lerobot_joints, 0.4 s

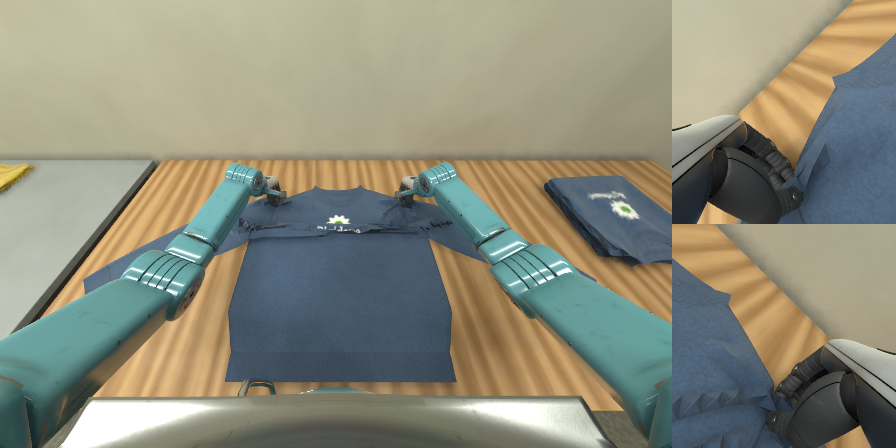R joints 52 18 -38 56 24 -55 23, 661 -232 14, 1 0 -100, 100 -1 1, 3, tips 16 41 121, 21 58 124, 4 61 124. L joints 50 10 -26 55 14 -57 17, 663 203 14, 0 -1 -100, -100 1 0, 4, tips 16 -40 121, 21 -57 123, 4 -60 123. Torso joints 320. Base. Head 0 52. Camera 137 0 569, 62 0 -79, 0 -100 0
{"right_j1.pos": 52.4, "right_j2.pos": 18.0, "right_j3.pos": -37.7, "right_j4.pos": 56.3, "right_j5.pos": 23.8, "right_j6.pos": -54.7, "right_j7.pos": 23.1, "right_grip.pos": 3, "right_thumb_x.pos": 16.4, "right_thumb_y.pos": 41.1, "right_thumb_z.pos": 121.3, "right_index_x.pos": 20.8, "right_index_y.pos": 57.5, "right_index_z.pos": 123.9, "right_middle_x.pos": 4.1, "right_middle_y.pos": 60.7, "right_middle_z.pos": 124.3, "left_j1.pos": 50.1, "left_j2.pos": 9.8, "left_j3.pos": -25.8, "left_j4.pos": 54.7, "left_j5.pos": 14.5, "left_j6.pos": -56.8, "left_j7.pos": 17.0, "left_grip.pos": 4, "left_thumb_x.pos": 16.4, "left_thumb_y.pos": -39.7, "left_thumb_z.pos": 121.4, "left_index_x.pos": 20.5, "left_index_y.pos": -57.2, "left_index_z.pos": 123.4, "left_middle_x.pos": 4.1, "left_middle_y.pos": -59.5, "left_middle_z.pos": 123.4, "t1.pos": 320.3, "forward.pos": 0.0, "left.pos": 0.0, "turn_left.pos": 0.0, "pan.pos": -0.1, "tilt.pos": 52.0}

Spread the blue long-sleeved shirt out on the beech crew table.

{"right_j1.pos": 52.5, "right_j2.pos": 17.8, "right_j3.pos": -37.8, "right_j4.pos": 55.6, "right_j5.pos": 24.0, "right_j6.pos": -54.5, "right_j7.pos": 22.9, "right_grip.pos": 0, "right_thumb_x.pos": 15.9, "right_thumb_y.pos": 43.4, "right_thumb_z.pos": 121.2, "right_index_x.pos": 20.6, "right_index_y.pos": 55.5, "right_index_z.pos": 123.2, "right_middle_x.pos": 4.1, "right_middle_y.pos": 58.2, "right_middle_z.pos": 124.0, "left_j1.pos": 50.2, "left_j2.pos": 9.6, "left_j3.pos": -25.9, "left_j4.pos": 53.9, "left_j5.pos": 14.6, "left_j6.pos": -56.6, "left_j7.pos": 16.8, "left_grip.pos": 0, "left_thumb_x.pos": 15.8, "left_thumb_y.pos": -45.4, "left_thumb_z.pos": 120.6, "left_index_x.pos": 21.0, "left_index_y.pos": -53.9, "left_index_z.pos": 123.1, "left_middle_x.pos": 4.2, "left_middle_y.pos": -58.0, "left_middle_z.pos": 123.9, "t1.pos": 319.7, "forward.pos": 0.0, "left.pos": 0.0, "turn_left.pos": 0.0, "pan.pos": -0.2, "tilt.pos": 52.0}
